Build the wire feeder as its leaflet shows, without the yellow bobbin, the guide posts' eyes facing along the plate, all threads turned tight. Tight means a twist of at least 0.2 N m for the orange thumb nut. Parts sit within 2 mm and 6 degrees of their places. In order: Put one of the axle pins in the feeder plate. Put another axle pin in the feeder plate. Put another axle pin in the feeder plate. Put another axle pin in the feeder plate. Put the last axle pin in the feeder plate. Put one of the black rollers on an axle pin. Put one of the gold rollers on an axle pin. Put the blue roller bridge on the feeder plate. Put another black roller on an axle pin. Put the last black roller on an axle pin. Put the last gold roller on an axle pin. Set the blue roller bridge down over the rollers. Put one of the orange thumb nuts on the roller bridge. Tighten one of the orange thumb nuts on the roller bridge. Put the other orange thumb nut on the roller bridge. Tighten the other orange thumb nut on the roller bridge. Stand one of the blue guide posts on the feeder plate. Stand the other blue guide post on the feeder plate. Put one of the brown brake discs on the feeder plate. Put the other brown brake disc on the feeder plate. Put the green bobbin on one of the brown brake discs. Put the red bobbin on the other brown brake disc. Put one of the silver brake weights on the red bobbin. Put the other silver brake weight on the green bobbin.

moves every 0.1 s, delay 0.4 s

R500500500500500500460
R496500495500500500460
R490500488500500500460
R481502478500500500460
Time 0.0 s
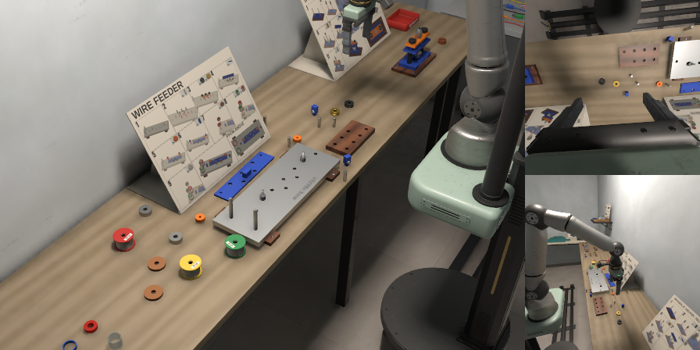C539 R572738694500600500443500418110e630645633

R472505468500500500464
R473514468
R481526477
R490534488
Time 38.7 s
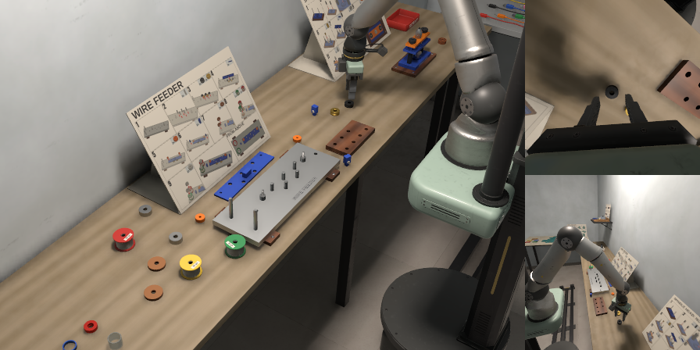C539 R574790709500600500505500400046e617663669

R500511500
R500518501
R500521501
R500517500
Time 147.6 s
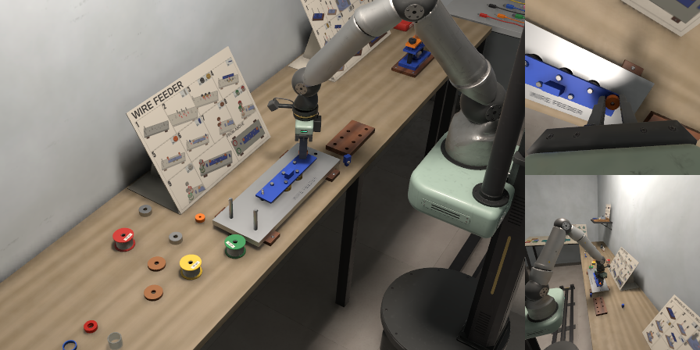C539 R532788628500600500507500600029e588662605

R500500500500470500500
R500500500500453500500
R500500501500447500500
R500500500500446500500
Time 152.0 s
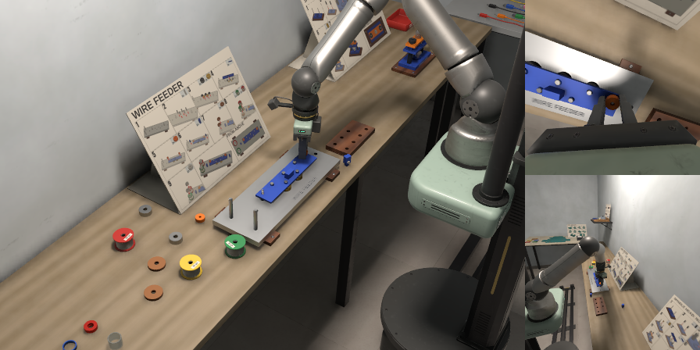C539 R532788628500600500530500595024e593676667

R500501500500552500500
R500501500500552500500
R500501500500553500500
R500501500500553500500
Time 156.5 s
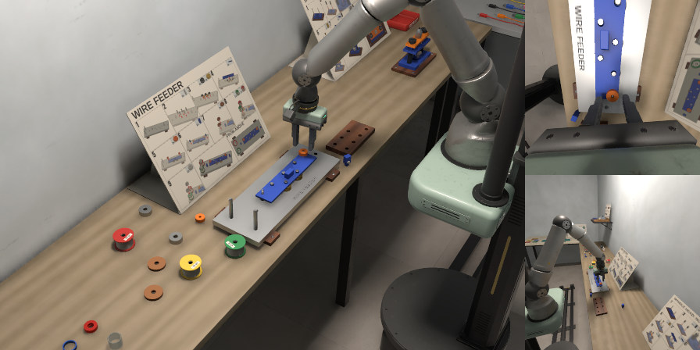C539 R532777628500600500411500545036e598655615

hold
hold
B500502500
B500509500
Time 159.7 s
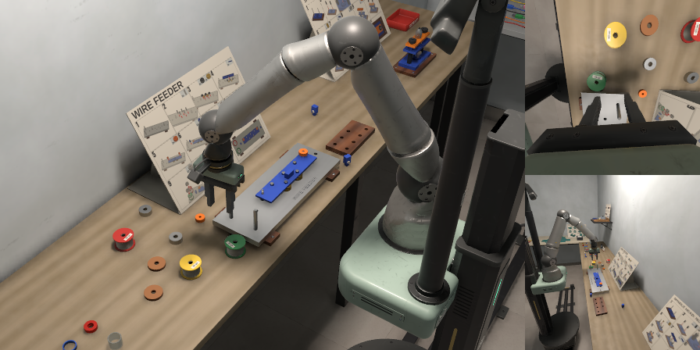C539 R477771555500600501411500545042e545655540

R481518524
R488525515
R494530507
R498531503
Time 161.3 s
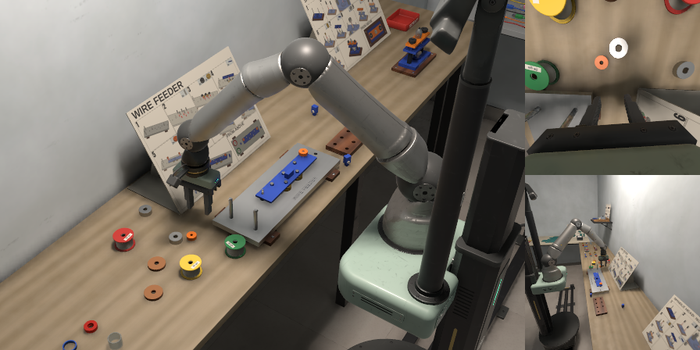C539 R463791573500600500411500545042e525670549

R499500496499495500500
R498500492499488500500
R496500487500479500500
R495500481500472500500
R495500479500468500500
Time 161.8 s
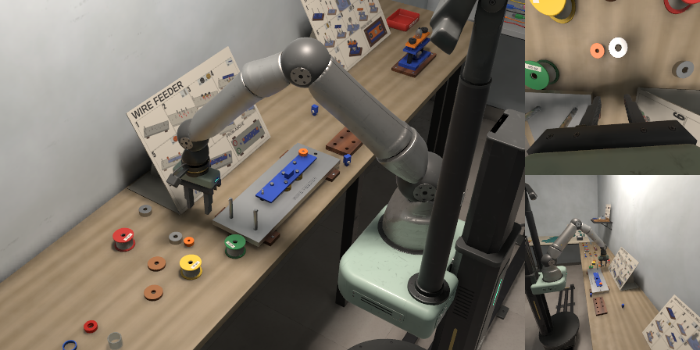C539 R463790573500600500410500545042e525670549

R496500480500468500500
R495500480500469500500
R495500480500469500500
R495501480500468500500
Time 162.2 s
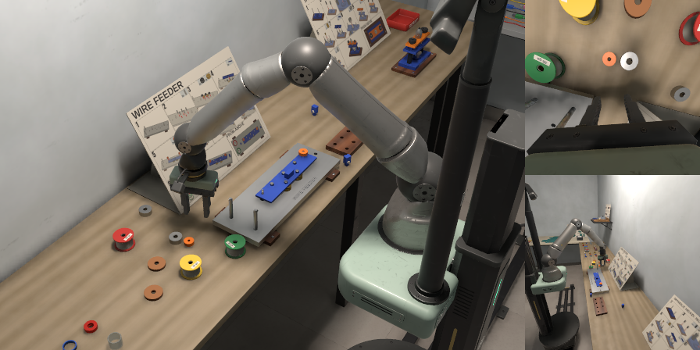C539 R461790566500600500401500511042e526670549

R496500481500470500500
R496500485500477500500
R497500489499484500500
R499500494499492500500
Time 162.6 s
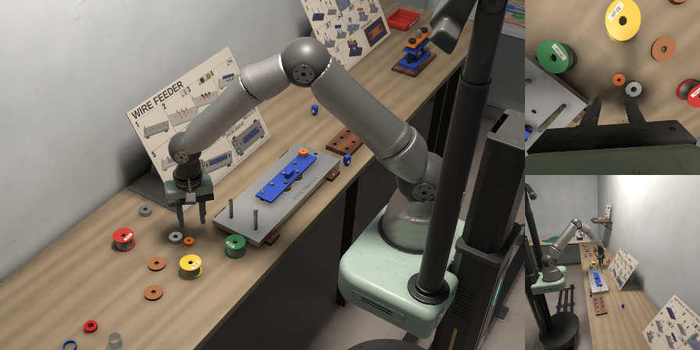C539 R459790557500600500407500463042e525671549

R500500499
R500500500
R500500500500500500500
R500501500
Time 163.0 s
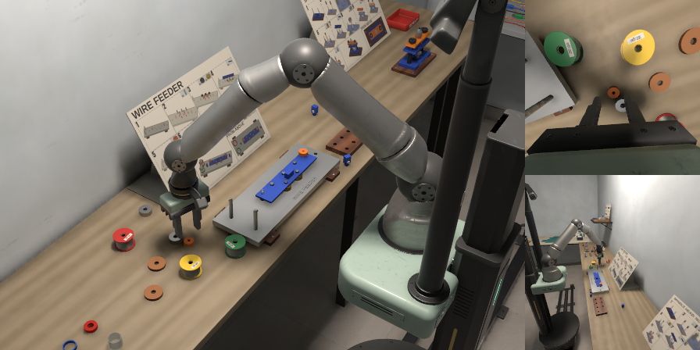C539 R458790551500600499423500436042e525671550

R500507500
R500515500
R500519500
R500519500
R500513500
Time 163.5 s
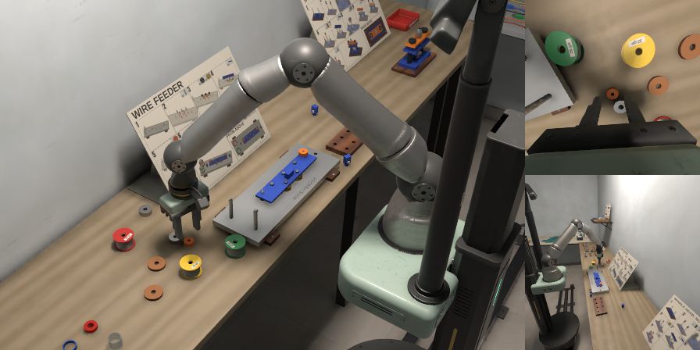C539 R458791551500600499424500435042e524672550

R500506500
R500502500
hold
hold
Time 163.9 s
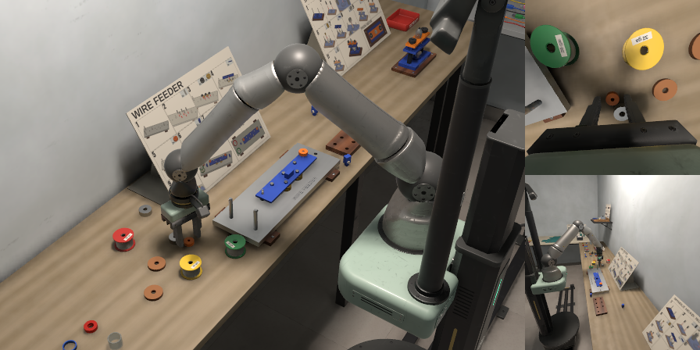C539 R458799551500600499424500435042e521676550

R500500500500500500460
R500500500500500500460
R500500500500500500462
hold
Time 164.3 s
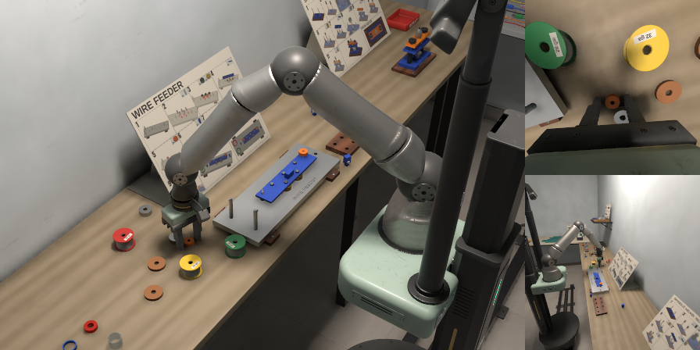C539 R458800551500600500424500435042e521676550

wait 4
R500492500
R500482500
R502468501
R506458504
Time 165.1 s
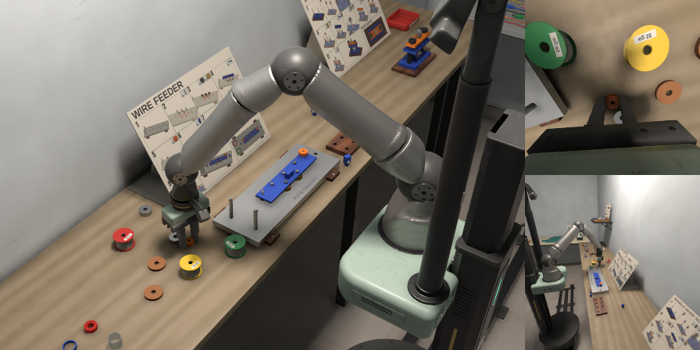C539 R458800551500600500424500435025e521676550

R516459512
R526467521
R532475527
R536482529
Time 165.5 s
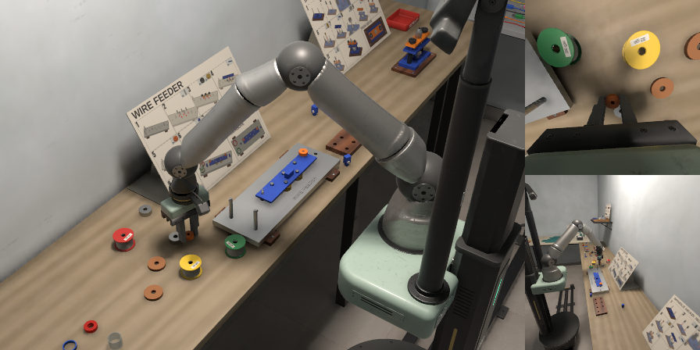C539 R458789552500600500424500435025e527669550

R538486530
R538487530
R538486530
R539486531
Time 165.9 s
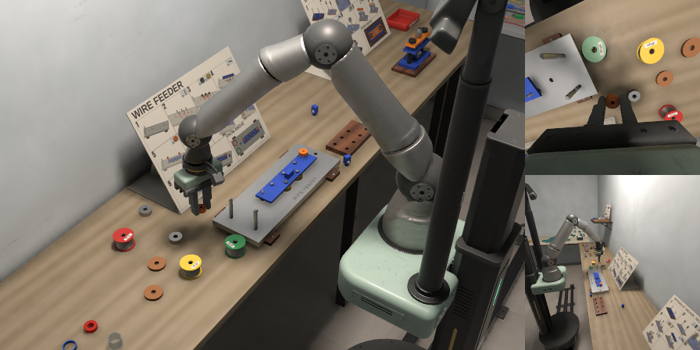C539 R470776561500600499424499435025e541658553

R538488530
R536492529
R529505523
R521518517
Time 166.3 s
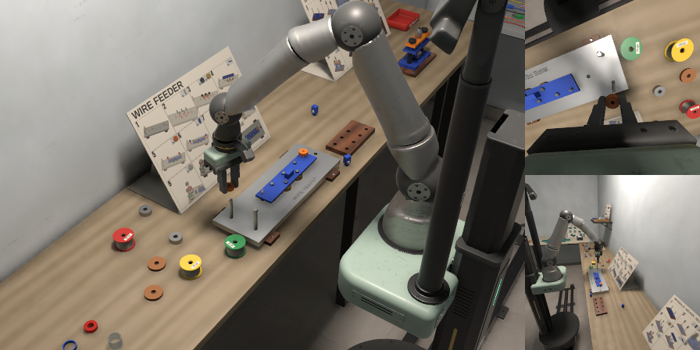C539 R487770574500600500424499435025e555651555

R511528509
R505531504501500500500
R501528501
R500521500
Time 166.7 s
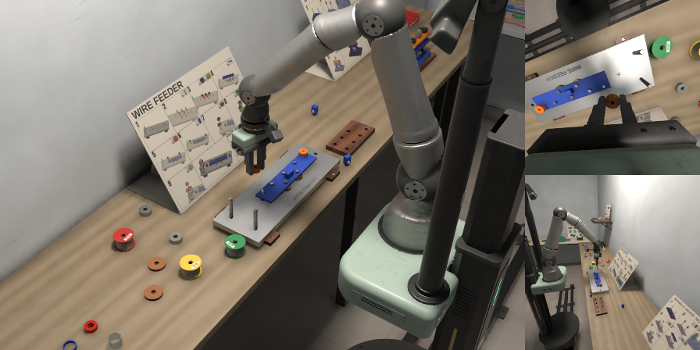C539 R502769585500600499424499435025e561649558

R500511499
hold
hold
hold
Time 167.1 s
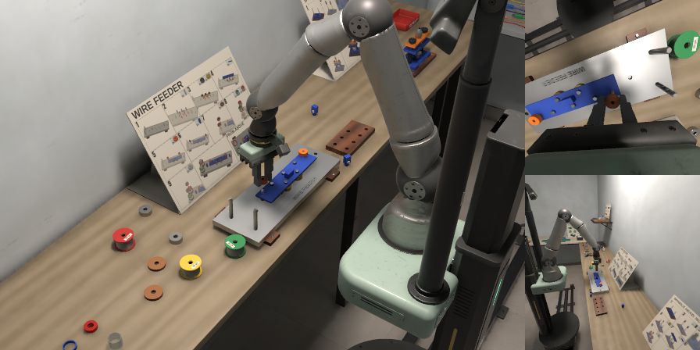C539 R504782587500600500424500435025e554653562

hold
R500502501
R499505501
R499506500
R500505500
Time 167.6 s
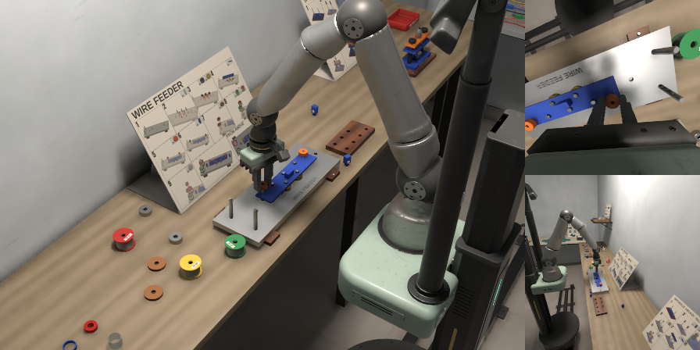C539 R504783587500600500424500435025e554653562

R500505500
R500505500
R500503500
hold
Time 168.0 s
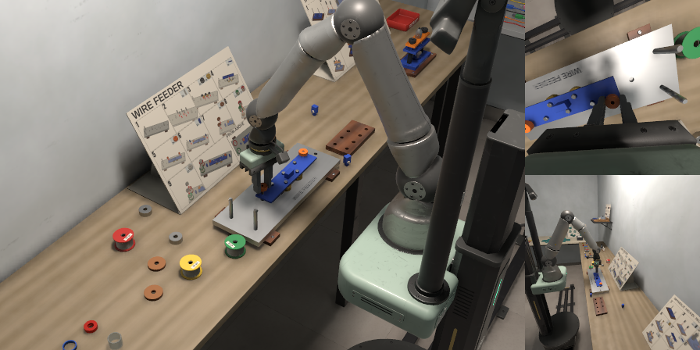C539 R503786587500600500424500435025e552654563

hold
R500501500500521500500
R500501500500543500500
R500501500500551500500
R500501500500552500500
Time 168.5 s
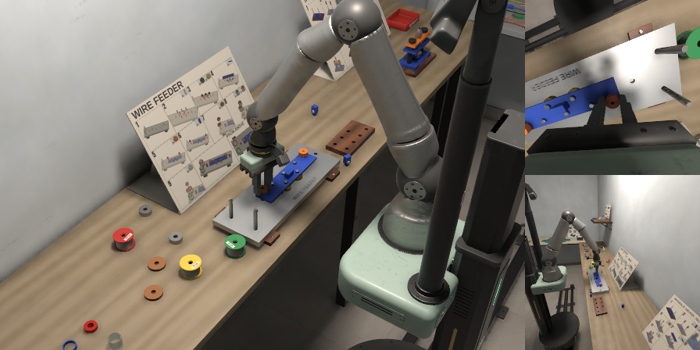C539 R504787587500600500424500435025e551655563

R500501500500551500500
R500501500500551500500
R499501500500551500500
R499501500500551500500
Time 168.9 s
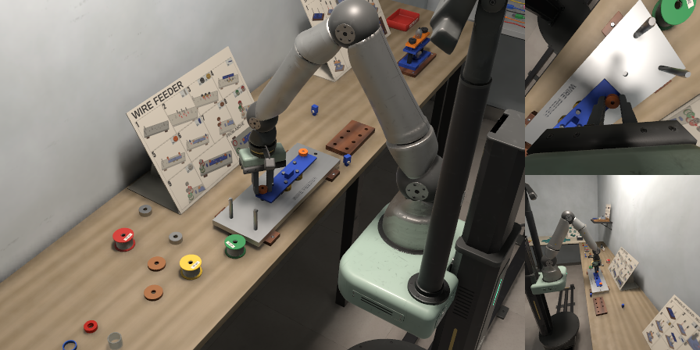C539 R504787587500600500400500491025e548655558

R499501500500552500500e494502490
R499501500500552500500
R499501500500551500500
R499501500500551500500
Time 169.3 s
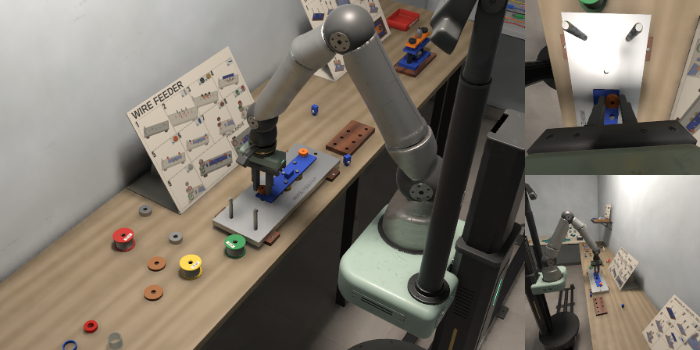C539 R504787587500600500423500563025e545656552

R499501501500551500500
R499501501500547500500
R499501501500530500500
hold
